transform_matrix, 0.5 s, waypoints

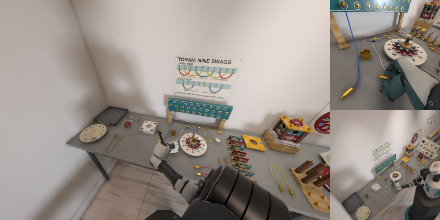R 399 -466 9, 46 -22 -86, -43 -90 0, 1, tips 18 34 106, 19 57 108, 6 44 69, -10 40 61, -21 40 55. Base. Head -45 35. Camera 56 -67 717, 58 -58 -58, -71 -71 0
matrix: 0.774 -0.433 0.461 0.399 -0.374 -0.901 -0.219 -0.466 0.511 -0.003 -0.860 0.009; gripper: 0.001; thumb: 0.018 0.034 0.106; index: 0.019 0.057 0.108; middle: 0.006 0.044 0.069; ring: -0.010 0.040 0.061; little: -0.021 0.040 0.055
base: 0.000 0.000 0.000
head: -0.784 0.610

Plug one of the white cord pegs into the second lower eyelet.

matrix: 0.713 -0.486 0.506 0.404 -0.410 -0.874 -0.261 -0.495 0.569 -0.021 -0.822 0.073; gripper: 0.000; thumb: 0.018 0.038 0.105; index: 0.019 0.053 0.106; middle: 0.006 0.044 0.064; ring: -0.009 0.041 0.058; little: -0.021 0.041 0.052
